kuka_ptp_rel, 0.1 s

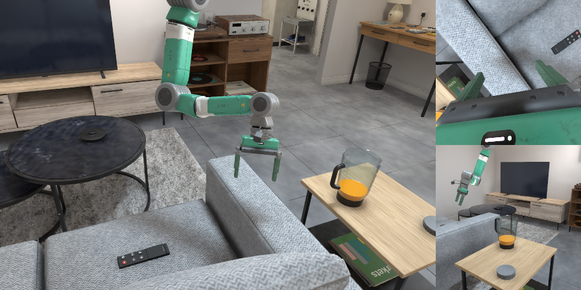R joints -30 21 -93 107 1 -99 59, -70 434 771, 20 29 -93, 91 -42 7, 110. Torso joints 422. Base. Camera 394 1144 1363, -36 -78 -50, -92 40 4

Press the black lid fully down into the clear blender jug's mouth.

PTP_REL {A1 6.01, A2 1.08, A3 -3.37, A4 1.11, A5 0.24, A6 0.68, A7 -0.13}
